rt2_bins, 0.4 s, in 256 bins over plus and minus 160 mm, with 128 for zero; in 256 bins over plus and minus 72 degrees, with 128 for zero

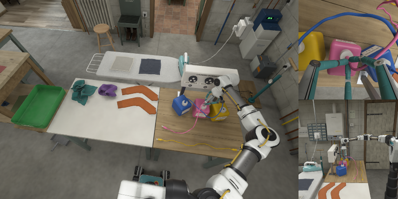R 666 -347 191, -1 18 -98, 31 94 16, 4, tips 0 -6 197, 10 2 199, -8 4 199. Base. Camera 45 3 1145, 53 8 -85, 15 -99 0

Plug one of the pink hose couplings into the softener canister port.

0 128 127 121 128 128 128 255 128 128 128 128 128 128 128 128 128 128 128 128
